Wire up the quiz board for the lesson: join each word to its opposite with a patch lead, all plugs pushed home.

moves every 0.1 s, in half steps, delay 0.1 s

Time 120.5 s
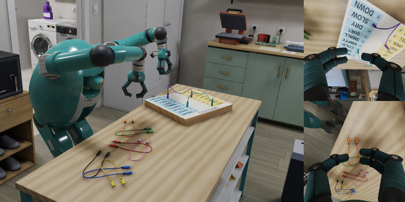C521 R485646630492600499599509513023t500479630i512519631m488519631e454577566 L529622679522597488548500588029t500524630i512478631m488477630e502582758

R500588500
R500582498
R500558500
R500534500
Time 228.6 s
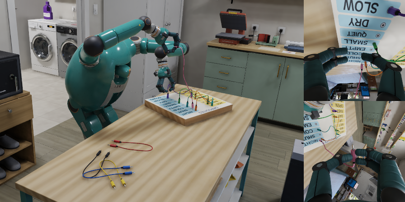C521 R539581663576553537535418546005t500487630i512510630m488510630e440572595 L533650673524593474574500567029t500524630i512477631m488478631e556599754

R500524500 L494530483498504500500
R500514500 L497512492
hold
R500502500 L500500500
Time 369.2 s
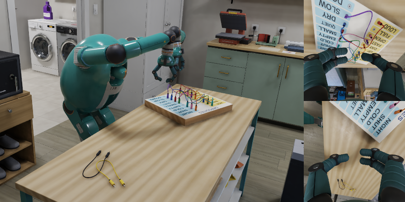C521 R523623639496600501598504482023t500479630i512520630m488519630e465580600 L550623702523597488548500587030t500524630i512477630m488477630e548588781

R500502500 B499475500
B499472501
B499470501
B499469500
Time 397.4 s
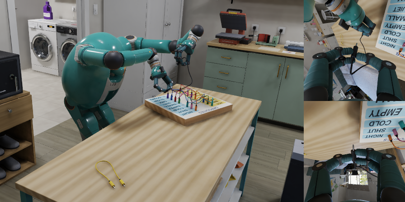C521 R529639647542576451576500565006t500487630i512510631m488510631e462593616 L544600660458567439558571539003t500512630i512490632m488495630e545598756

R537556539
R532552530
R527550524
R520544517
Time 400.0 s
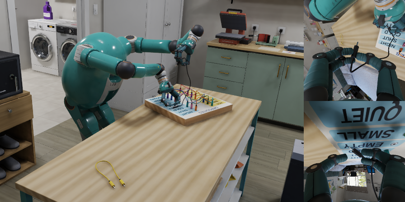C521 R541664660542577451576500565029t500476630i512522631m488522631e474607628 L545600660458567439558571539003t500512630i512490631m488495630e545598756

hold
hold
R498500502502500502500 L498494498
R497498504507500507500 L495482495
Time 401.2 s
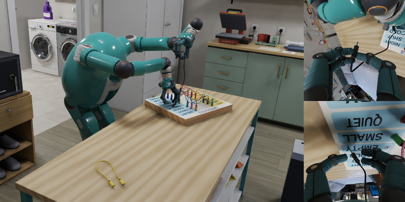C521 R539662664523594474576500565029t500476629i512523631m488522630e472606626 L542590658458567439558571539003t500512630i512490631m488495630e543591752

R498498502507500507500
R500498502504500503500
L500500500i500508496m500501499
hold
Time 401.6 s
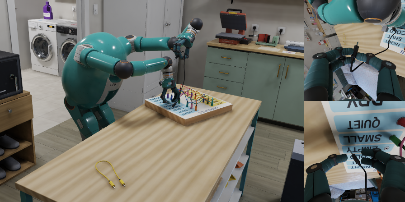C521 R538661664519596478576500565029t500476629i512523631m488522630e472606626 L542590658458567439558571539003t500512630i512490631m488495630e543591752

hold
hold
L500490500
L500482500e496486499
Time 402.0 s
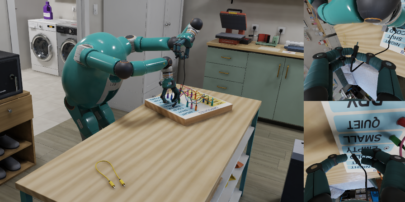C521 R538661664519596478576500565029t500476629i512523631m488522630e472606626 L542590658458567439558571539002t500512630i512490631m488495630e543591752

Le498488502
hold
L500500500
L500498500
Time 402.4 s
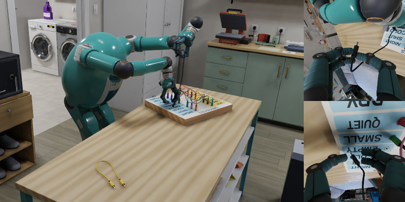C521 R538662664519596478576500565029t500476629i512523631m488522630e472606626 L542588658458567439558571539002t500512630i512490631m488495630e542589752

hold
hold
hold
hold
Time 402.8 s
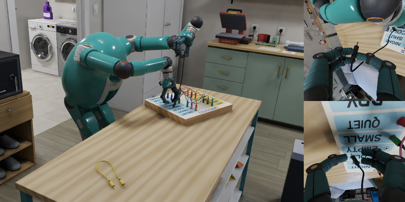C521 R538661664519596478576500565029t500476629i512523631m488522630e472606626 L542588658458567439558571539002t500512630i512490631m488495630e542589752

R503502496494504501500
R507502493485506504500
R511502491479508505500
R514502488473510505500
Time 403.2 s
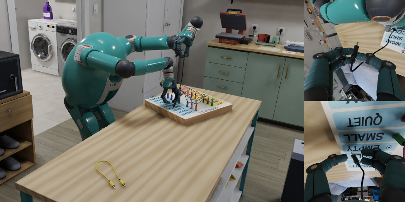C521 R539662663517594471578506563029t500476629i512523631m488522630e473605628 L542588658458567439558571539002t500512630i512490631m488495630e542589752

R514502488471510504500
R514502488471508504500
R511500489475508503500
R509502491480508501500e520492533
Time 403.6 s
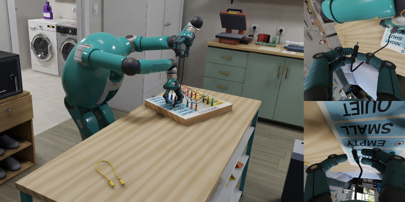C521 R542662660511586451581521555029t500476629i512523631m488522630e480604636 L542588658458567439558571539002t500512630i512490631m488495630e542589752

R507502493484506500500e517488526
R505500495488504500500e513488522
R503500496492502501500
R502500498
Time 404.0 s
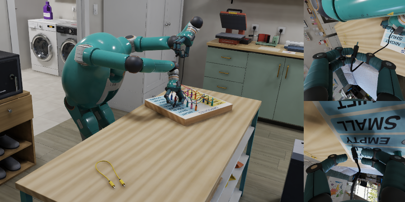C521 R543662658508580441583527548029t500476629i512523631m488522630e483602642 L542588658458567439558571539002t500512630i512490631m488495630e542589752

hold
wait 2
R500502502t500506500i500495500m500495500
R500504502
Ri500495500
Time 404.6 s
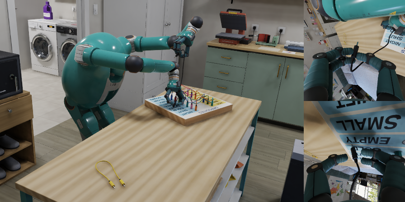C521 R543662658508580440583527548028t500477629i512522631m488522630e484602643 L542588658458567439558571539002t500512630i512490631m488495630e542589752

Rt500503500i500495500m500495500
Ri500495500m500495500
Rt500502500i500495500
Rt500503500i500495500m500495500
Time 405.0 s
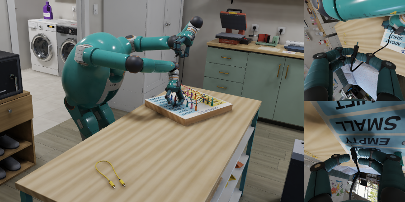C521 R543663658508580441583527548015t500483629i512515631m488515630e484602643 L542588658458567439558571539002t500512630i512490631m488495630e542589752

Rt500503500i500495500m500495500
Rt500504500i500495500m500495500
Rt500504500i500495500m500495500
Rt500504500i500495500m500495500
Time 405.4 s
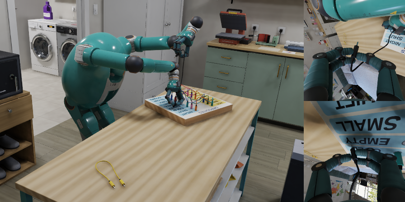C521 R543663658508580441583527548007t500486630i512510631m488510630e484602643 L542588658458567439558571539002t500512630i512490631m488495630e542589752

Rt500499500i500500499m500495500 Lt500495497i500507497
Rt500501498i500497498m500500499
Rt500504497i500496497m500499498
Rt500507496i500494497m500499498
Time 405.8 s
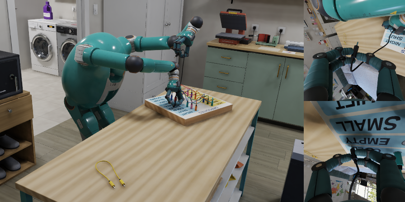C521 R543663658508580441583527548005t500486629i512509631m488506630e484602643 L542588658458567439558571539002t500512630i512490631m488495630e542589752

Rm500497498
Ri500493497
R500498500t500507497i500492496m500497499 L502500500
R496488501 L514502504
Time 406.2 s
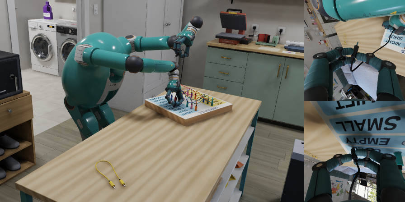C521 R543663658508580441583527548003t500487629i512510632m488505629e484602643 L542588658458567439558571539002t500512630i512490632m488495630e542589752

R487476504e497474494 L529506510
R468466514e491448489 L547512524498500498500
R447462523502498500500e488432486 L561518540497502494500
R427466535506496499500i500491495e480426481 L565528561496504487500
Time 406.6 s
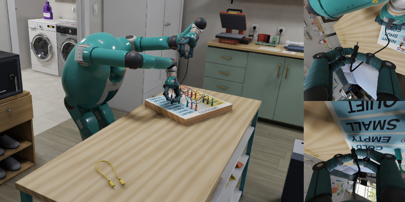C521 R538657660509580441583527549002t500488630i512510632m488504629e483597642 L549590661459567438559571538002t500512630i512490632m488495630e543590753

R418474544510492499500e475430478 L561538573496506481500
R419474550518484498500e469438474 L557546576495508475500
R424474557527478497500e464454465 L553556576493510473500
R435472562529474494500t500507496i500490494m500500501 L550568567494510471500
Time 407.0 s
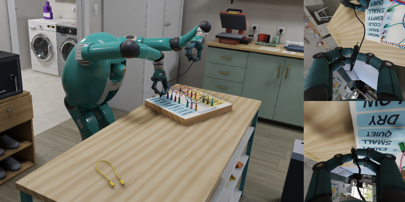C521 R521651670515585450578520559002t500488630i512510632m488504629e477582637 L563599677467571438571562533002t500512630i512490632m488495630e547594765

R449466568529472492500 L548574561494510469500
R468464572530470490500 L548580553496512469500
R486464575530470488500e486506482 L546584546496512469500e501538557
R510466576528470488500 L546588536496510471500e497538552
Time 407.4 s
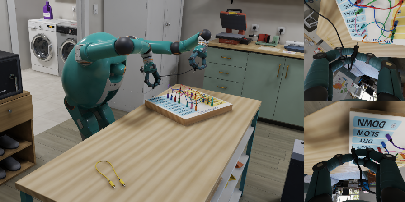C521 R512645683528591471566503575003t500488630i512510632m488504630e471577630 L572613688477574437584547525002t500512630i512490632m488495630e549604780

R534474575524472487500 L546592532497510473500
R556494568520476486500 L543594526497510475500
R563520555513484490500 L536594521499506480500
R558546538507490495500 L528590514500504488500
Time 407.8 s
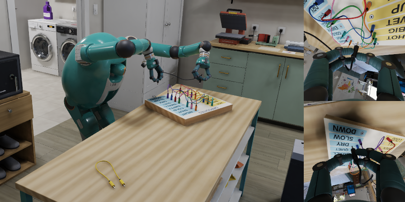C521 R520641701542591497548481586003t500488630i512510632m488504630e473580631 L583635696489576436595528516002t500512630i512490632m488495630e548613790

R543562524 L521578509
R525562511502500498500 L514564504500500498500
R512554504 L508548503
R504536501 L502528500
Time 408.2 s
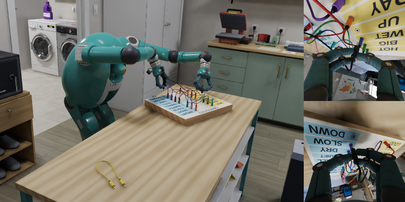C521 R528653706543590500545479587003t500488630i512510632m488504630e478589636 L588651698491577436596524515002t500512630i512490632m488495630e546622791

R502520498 L500514500
R500510500 Lm500502499
L500502500
hold
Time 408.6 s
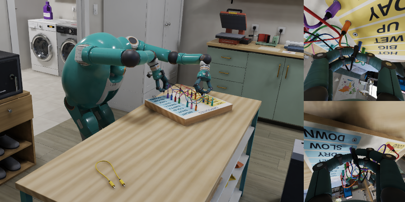C521 R529657706543590500545478586003t500488630i512510632m488504630e479593636 L588654698491577436596524515002t500512630i512490632m488496630e546624791

hold
hold
R498508498500500502500e498496498 L500510502496500499500
R496518497499500504500 L499520504494500499500
R497518504501500504500 L497522504494500501500
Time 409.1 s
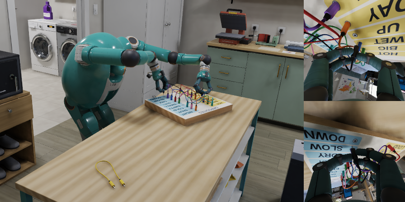C521 R528658706542591500546479586003t500488630i512510632m488504630e479593636 L588656698491576435596524515002t500512630i512490632m488496630e546624792

R501514510501498504500 L492518501496500501500
R506506515 L484508498
R508502515 L482504498t500493496m500502498
R505498511t500506496i500489493 L488502498i500508496
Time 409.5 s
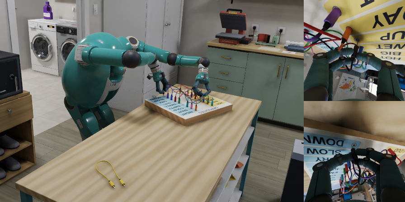C521 R529661708540592501545480587003t500488630i512510632m488504630e480594637 L586658698491574433596525515002t500512630i512490632m488496630e544627794

L496500499
Lt500495497i500507497m500501500
hold
hold
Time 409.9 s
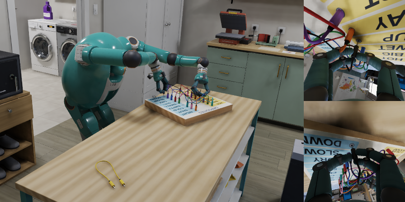C521 R529660709540592501545480587003t500488630i512510632m488504630e481594639 L585658698491574433596525515002t500512630i512490632m488497629e544627795

R500502500498502500500 L500500500502500498500
R502504498494502497500 L500502498506500499500
R502506500 L500504498506500499500
R500506500 L500506500
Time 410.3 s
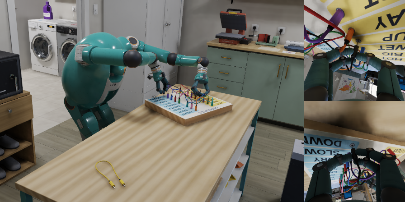C521 R530661709541591498546481587003t500488630i512510632m488504630e481594640 L585659697491576435596524515002t500512630i512490632m488497629e545627794

R498506500 L500506500
R500506500 L500506500
hold
hold
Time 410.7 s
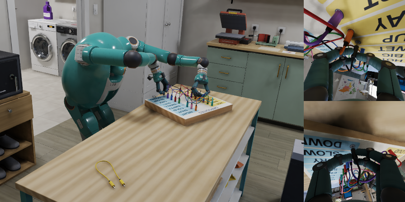C521 R530662709541591498546481587003t500488630i512510632m488504630e482595640 L585660697492576436596523515002t500512630i512490632m488497629e545627794

hold
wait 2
Rt500511493i500485489m500497498 Lt500491494i500510495m500504498
Rt500518488i500480485m500491495 L500502500t500486490i500514492m500507495
R500504500t500520485i500478483m500489493 L500504500t500484489i500516491m500509494
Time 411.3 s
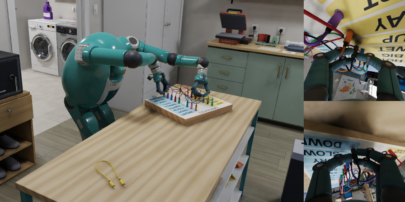C521 R530662709541591498546481587002t500488630i512510632m488504630e482595640 L585660697492576436596523515001t500512630i512490632m488497629e545627794

R500508500t500521484i500476482m500490495 L500508500
R500508500t500521484i500474481m500495498 L498510500t500484489e502498502
R500510500m500491493 L498512498t500482487i500519489m500507496
R500512500t500520485 L498512498t500480485i500521487m500508494
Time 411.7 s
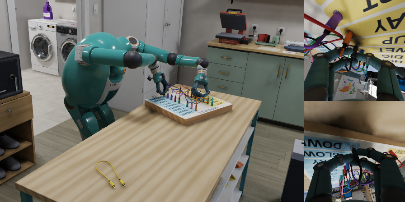C521 R530663709542591498546481587000t500490630i512512632m488498627e482596640 L585661697492576436596523516000t500511630i512489632m488501627e545627794

R502514500 L498514498t500479483i500522486m500509493
Li500523486m500509493
Lt500479483
Rt500518487i500473479
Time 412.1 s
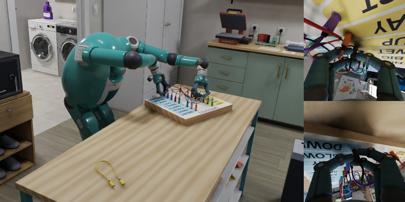C521 R530664709541591498546481587000t500491629i512512633m488497627e482597640 L585662697492576436596523516000t500510630i512489632m488502627e545627794

hold
hold
hold
hold
Rt500518488i500472478
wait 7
Ri500472476
hold
hold
hold
hold
Rt500517489
hold
Rt500516491i500476480m500493494 Li500522486
Rt500507496i500486491m500497497 Lt500482486i500519488m500505495
Rt500499500i500500501m500501500 Lt500493494i500508494m500494500
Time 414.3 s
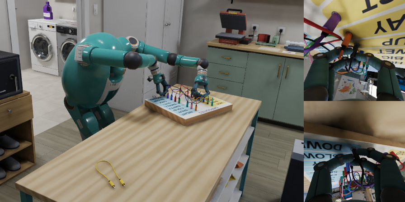C521 R530665709541591498546481587000t500490629i512512633m488497627e482597640 L585662697492576436596523516000t500510630i512489632m488502627e545627794

Rt500498500i500502500m500502500 Lt500505500i500497498m500484504
Rt500497500i500503500m500503500 Lt500508501i500494499m500483504
Rt500496500i500505500m500504500 L498506500t500509501i500494499m500482504
Rt500492500i500508499m500515502 Li500494500m500486502
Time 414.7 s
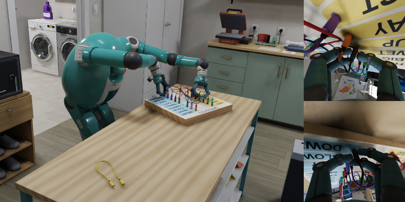C521 R530665709541591498546481587001t500489629i512514633m488499627e482597640 L585662697492577436596523516007t500513629i512487630m488492629e545627794

Rt500495500i500504498m500519503 Lt500502500m500495501
Rt500497501i500501498m500519503 Lm500501500
Ri500498499m500510502 Lt500499500
Ri500498499m500502501
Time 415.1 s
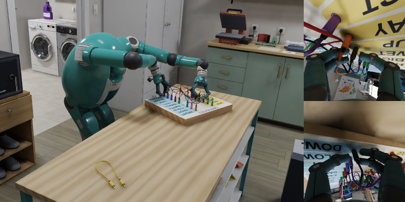C521 R530665709541591498546481587019t500482629i512519631m488517630e482597640 L585663697492576436596523515020t500519630i512482630m488482631e544627794

hold
Rm500498500 Li500501500
R500498500499498506500 L500498500506500499500
R500494500500498514500 L500496500514502498500
R500490498499498520500 L502492500525502495500i500501501
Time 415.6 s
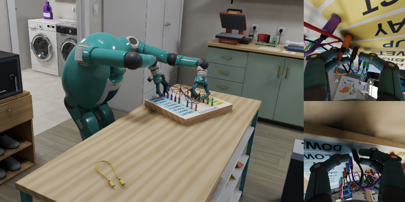C521 R530665709541591498546481587018t500482630i512517631m488517630e482597640 L585663697492577436596523516019t500518630i512482630m488483631e545627793

R498488498501498526500 L502492502533502494500
R498486500502498531500 L502490502539504493500i500501501
R500486500502498533500 L502488502545504492500i500501500
R500488500500498528500 L502486500545502492500
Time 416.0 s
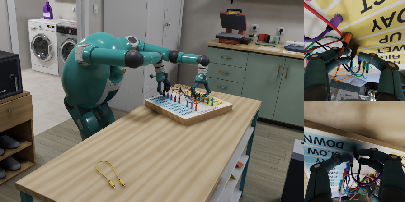C521 R529663709525597499547489588018t500482630i512517631m488517630e483595642 L585661698494588453597517518018t500518630i512483631m488483631e547620785

R498490500501498522500 L502488502541502493500i500501499
R498492502502498518500 L502492502535504495500
R500494500502498514500e505496511 L500492500531504494500i500501499
R500496500501498508500 L500494500525502495500i500501499
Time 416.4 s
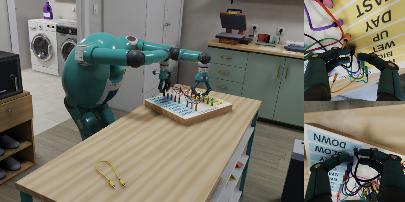C521 R528660709504600500547498589018t500482630i512517631m488517630e485596646 L585659699498599486598505519018t500518630i512483631m488483631e548612770

L500496502518500498500
L502498502510500499500
L500500500
L500500500
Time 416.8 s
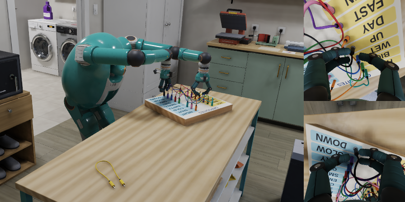C521 R528660709500600500546500589018t500482630i512517631m488517630e485595647 L585658699500600499598500519017t500518630i512484630m488483631e547609763

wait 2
Rt500505500i500495500m500495500 L500502500t500495500i500505500m500505500
R500502498 L498502500
Ri500495500 L498502500m500505500
R500502500t500503500i500495500m500495500 L500502500t500496500i500505500m500505500
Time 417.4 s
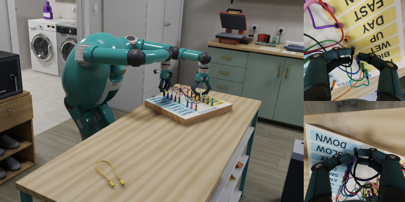C521 R528660709500600500546499589012t500486630i512514631m488514630e485595647 L585658699500600500598500519011t500515630i512486631m488486631e547609763

R500504500t500503500i500495500m500495500 L500504500t500497500i500505500m500505500
R500506500t500503500i500495500m500495500 L500506500t500496500i500505500m500505500
R500506500t500504500i500495500m500495500 L500506500t500496500i500505500m500505500
R500508500t500504500i500495500m500495500 L500508500t500496500i500505500m500505500
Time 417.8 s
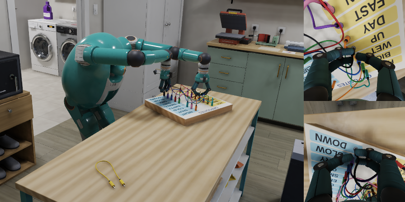C521 R528660709501600500546499589003t500489630i512509631m488509630e485595647 L585659699500600500598500519002t500511630i512491631m488492631e547609763

R500510500t500504500i500495500m500495500 L500514500t500496500i500505500m500505500
R500512500t500504500i500495500m500495500 L502518500t500500499i500505500m500505500
R500510500500500502500t500500499i500495500m500495500 L502528500i500505500m500504500
Rt500502498i500499499m500499499 L502534500t500498499i500501500m500501500
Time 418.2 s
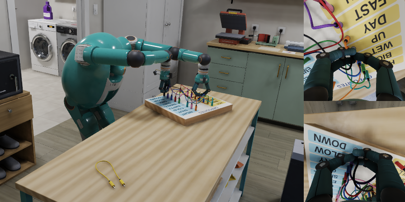C521 R528661709501600501546499589000t500492630i512504630m488504630e485596647 L585660699500600499598500519000t500507630i512497630m488498630e546610763

Rt500504497i500498498m500499499 L502534500t500495498i500499500m500499500
Rt500505498i500499499 L500532498
R502510498 L501530496t500495498i500499501m500500501
R503510496 L498532498t500495498i500500501
